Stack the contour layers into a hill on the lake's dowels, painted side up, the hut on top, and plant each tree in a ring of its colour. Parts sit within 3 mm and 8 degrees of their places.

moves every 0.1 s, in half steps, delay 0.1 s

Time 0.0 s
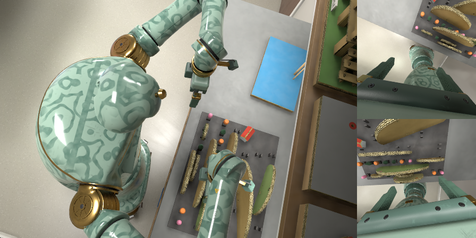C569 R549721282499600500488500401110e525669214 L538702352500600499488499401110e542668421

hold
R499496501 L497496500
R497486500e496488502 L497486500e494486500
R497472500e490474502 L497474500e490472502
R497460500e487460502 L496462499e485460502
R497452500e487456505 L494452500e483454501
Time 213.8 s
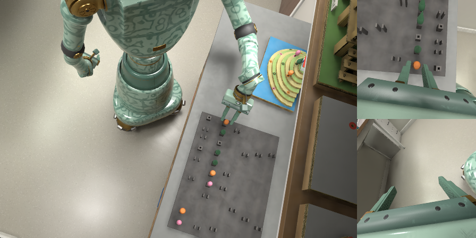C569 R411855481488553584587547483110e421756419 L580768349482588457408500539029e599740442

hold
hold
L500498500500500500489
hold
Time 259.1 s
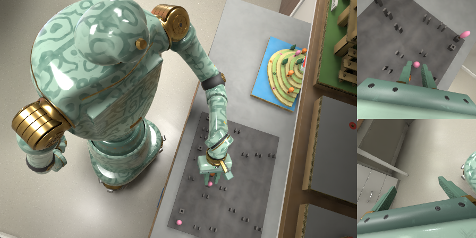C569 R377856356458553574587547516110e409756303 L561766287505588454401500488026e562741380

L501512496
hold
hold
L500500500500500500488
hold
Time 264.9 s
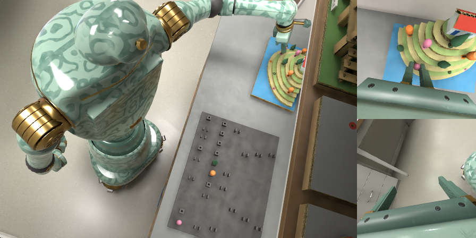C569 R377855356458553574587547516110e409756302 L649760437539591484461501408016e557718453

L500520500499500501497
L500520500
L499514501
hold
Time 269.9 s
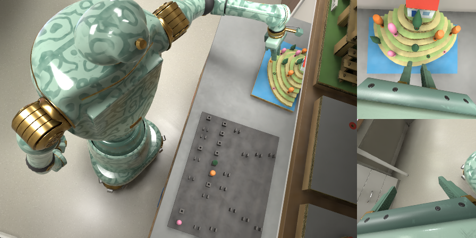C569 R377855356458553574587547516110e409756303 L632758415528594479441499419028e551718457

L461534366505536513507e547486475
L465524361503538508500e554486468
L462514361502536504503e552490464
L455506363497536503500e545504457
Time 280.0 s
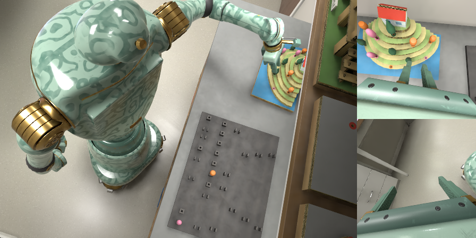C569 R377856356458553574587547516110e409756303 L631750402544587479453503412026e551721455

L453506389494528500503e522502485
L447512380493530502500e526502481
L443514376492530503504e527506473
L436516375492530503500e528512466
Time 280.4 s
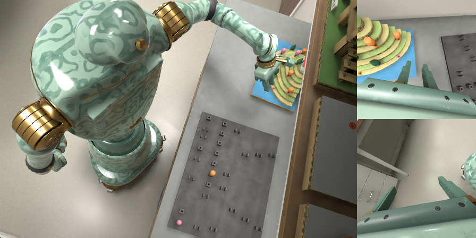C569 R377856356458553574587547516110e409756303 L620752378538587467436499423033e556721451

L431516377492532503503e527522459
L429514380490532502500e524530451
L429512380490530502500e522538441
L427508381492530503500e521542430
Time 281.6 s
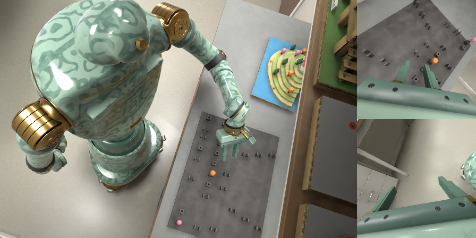C569 R377855356458553574587547516110e409756303 L574758304506584446403491476036e564741399

L421502391503524497500e481504388
L418502394503524497500e476498391
L415502394504524496500e470490391
L415500397504522496500e466484392
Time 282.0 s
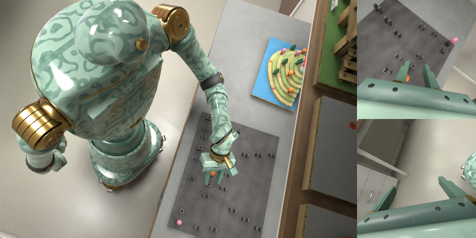C569 R377855356458553574587547516110e409756303 L554758278498586449400495496036e560741375

L415500403504522496500e461478398
L419500411505520494500
L426498424505516494500
L440500439504514496500
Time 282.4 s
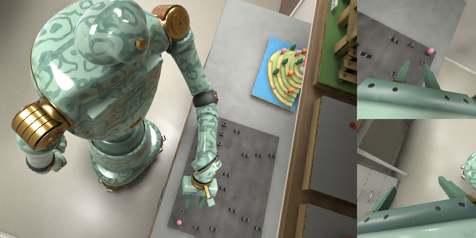C569 R377855356458553574587547516110e409756303 L539758262495588452400498508036e551735356

L456500456503510497500
L473500473501506499500
L485498486
L494498495
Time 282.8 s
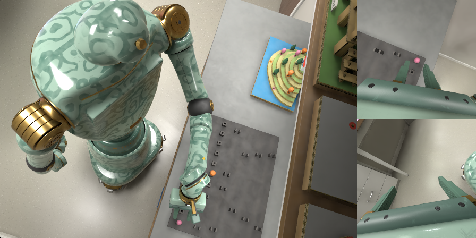C569 R377855356458553574587547516110e409756303 L532758256494589454401500513036e547732349

hold
hold
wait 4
L500508497
L501518493499500499495
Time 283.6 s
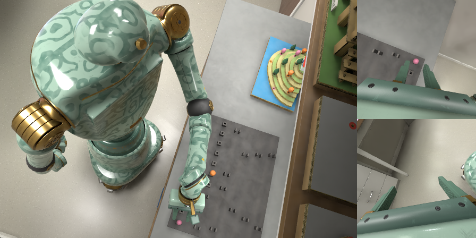C569 R377855356458553574587547516110e409756303 L532759255494589454401500513035e547732349

L500532489
L498540485499500499495
L499536486
L498524490
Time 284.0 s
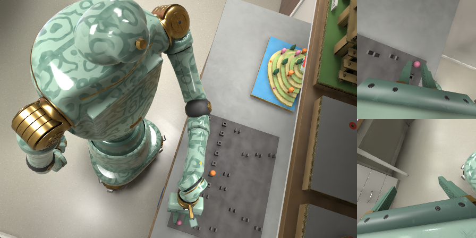C569 R377856356458553574587547516110e409756303 L532767252494588453401501513026e545733348

L498512496
L500504500499500501500
hold
L500500500500500500488
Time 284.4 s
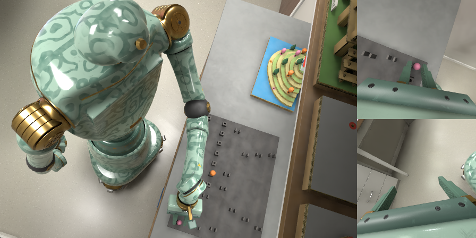C569 R377856356458553574587547516110e409756303 L532768252494588453401500513026e545733348

hold
L500498500
hold
hold
hold
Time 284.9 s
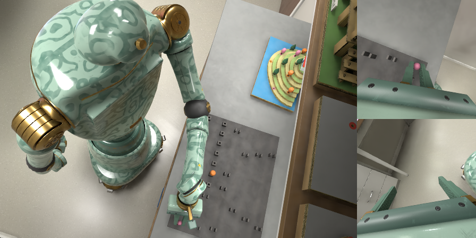C569 R377856356458553574587547516110e409756303 L532768252494588453401500513016e545733348

L500490500
L499478501
L500460503
L502452504499498501500
L513454512497492503500
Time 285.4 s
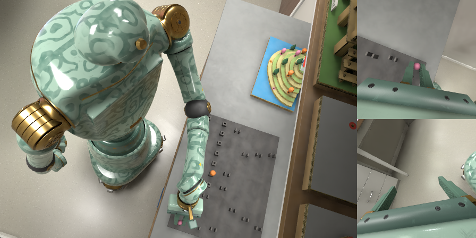C569 R377855356458553574587547516110e409756303 L532762252494588453401500513016e546731347

L528466526496486502500
L550478543496478502500
L570484559496470504500
L588492579496464504500
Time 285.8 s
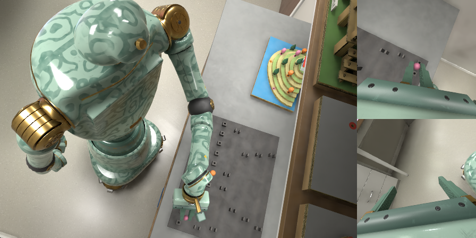C569 R377856356458553574587547516110e409756303 L540756258499586450400499500016e551735355

L598498591497462503500
L603502601499460504500
L602504605499458504500
L601506609500458503500
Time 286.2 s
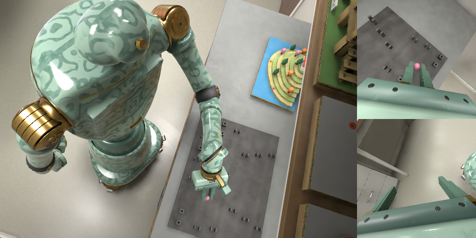C569 R377855356458553574587547516110e409756303 L560755277510585449404495473016e558740373

L596506608500458503500
L596504611500458503500e516510586
L594502614501458501500e512506584
L592502615501458501500
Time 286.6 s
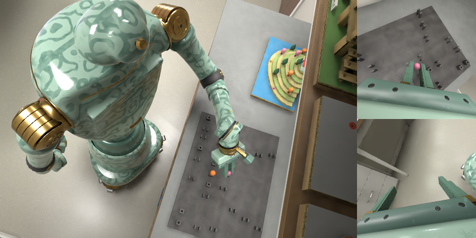C569 R377855356458553574587547516110e409756303 L581756300524585454416493446016e562743391

L591502617501458501500
L590502621503458503500
L586500623504456501500
L583500623504456501500e502484578
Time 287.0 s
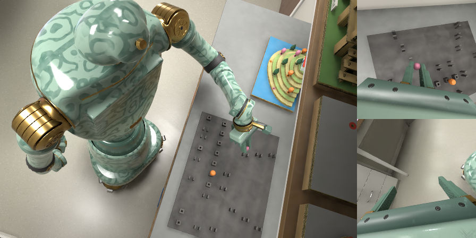C569 R377855356458553574587547516110e409756303 L599756325535586464436493423016e565740409

L581500624503456500500e497482574
L579502627504456501500e496478572
L574504629504456501500e496476567
L572504629506456503500e494476560
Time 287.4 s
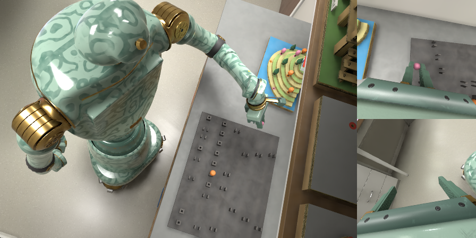C569 R377855356458553574587547516110e409756302 L616756351544587478464495407016e564735425

L569504629506456503500e492476553
L563504626504456501500
L554506618504460501500
L544504600504466501500
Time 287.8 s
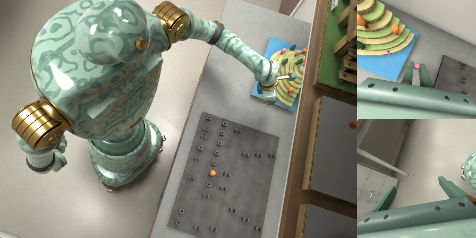C569 R377855356458553574587547516110e409756303 L631757380547588497497498400016e562731435

L533502579504474501500
L522500556503482500500
L513500533501488499500
L505500515
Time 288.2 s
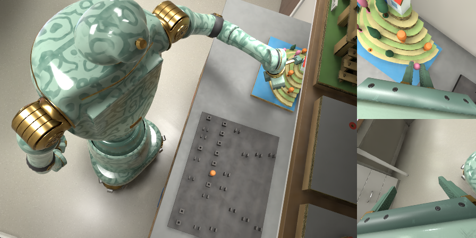C569 R377855356458553574587547516110e409756303 L636757392547588505511500401016e562729439

L502500504
hold
hold
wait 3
L503508500503500500500
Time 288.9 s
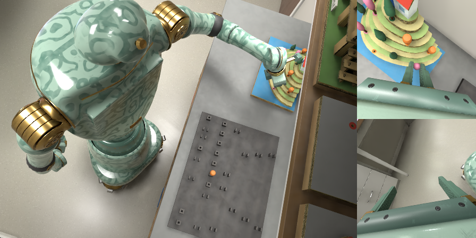C569 R377855356458553574587547516110e409756303 L637757393547588506512500401016e562728439

L506516500504500498500
L506522500504500498500
L501522499
L500520500
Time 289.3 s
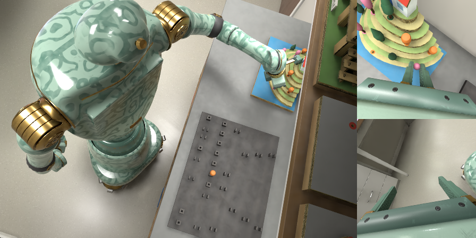C569 R377855356458553574587547516110e409756303 L638761393547588508512502401016e561730438

L499518501
L500516500
L500514500
L500508500
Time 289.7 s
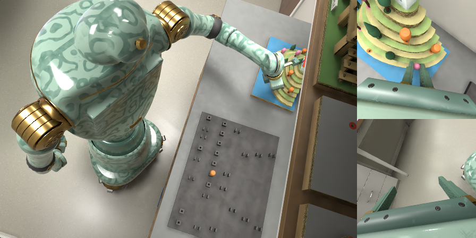C569 R377855356458553574587547516110e409756303 L638765393547588508512502401016e560731437

hold
hold
L500502500500500500507
hold
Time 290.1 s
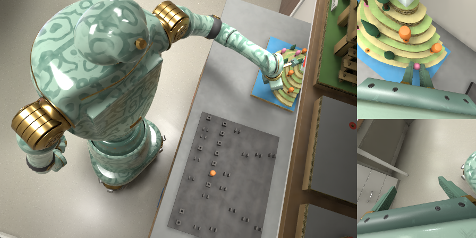C569 R377856356458553574587547516110e409756303 L638765393548587508512502401018e560731437

hold
hold
L497494500
L494486500
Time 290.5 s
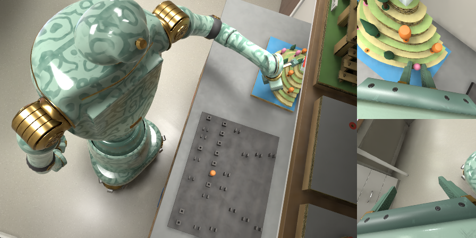C569 R377855356458553574587547516110e409756303 L638766393548588508512502401023e560731438

L490472499
L486458498
L481454494500502500500
L478462485500508500500e506496500
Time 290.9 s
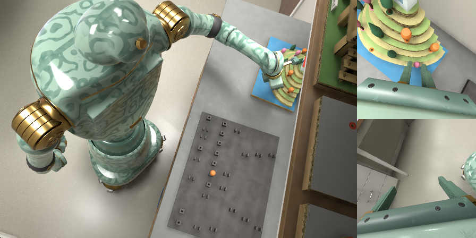C569 R377855356458553574587547516110e409756303 L635759393548587508512502401023e561729439

L475474468503514500500
L467484448503522500500
L456492427501530501506
L444502407500538503500
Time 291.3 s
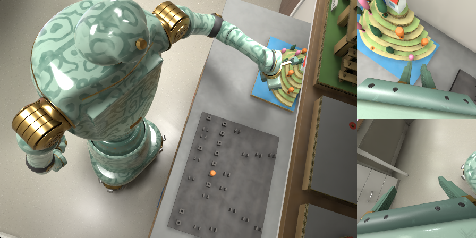C569 R377855356458553574587547516110e409756302 L629754385549587503500504400023e562729437

L436506395499542501513e506520464
L430510387497544503500e504528455
L427512384497544503500e504528449
L423512386499544501500e503528443
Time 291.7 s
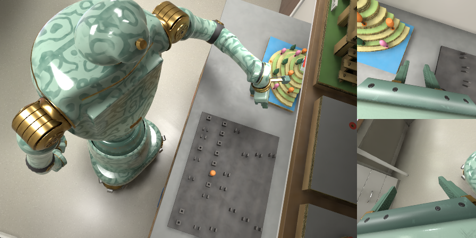C569 R377855356458553574587547516110e409756302 L616755362546588488470503405038e563734429

L420510386499544501500e500528438
L421508389497544503500e500528435
L416506390497544503503e499526431
L415504392499542501500e494524427
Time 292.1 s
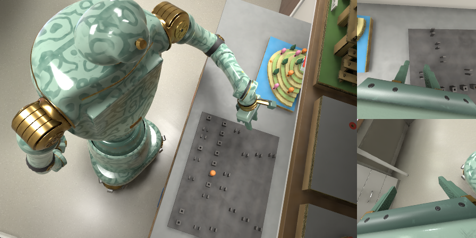C569 R377855356458553574587547516110e409756302 L597758336537589472439501421039e563740415

L412502395497542500500e491520424
L409502395497542500500e488518424
L411502402497540500500e488516424
L419500411499536501500e487510428
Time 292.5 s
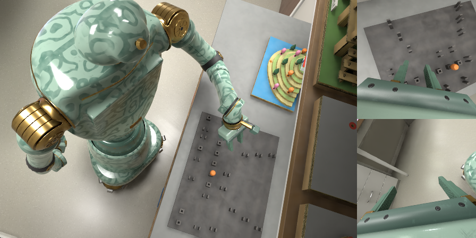C569 R377855356458553574587547516110e409756303 L581758317529588463420500440041e561744399

L428500425500532500500e486506435
L441498440500526500500
L457500458500518500500
L471500473500512500500
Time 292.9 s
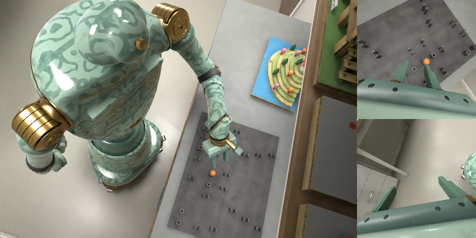C569 R377856356458553574587547516110e409756303 L566758301520588458409501459041e559745387

L484500485
L494500495499502501500
hold
hold
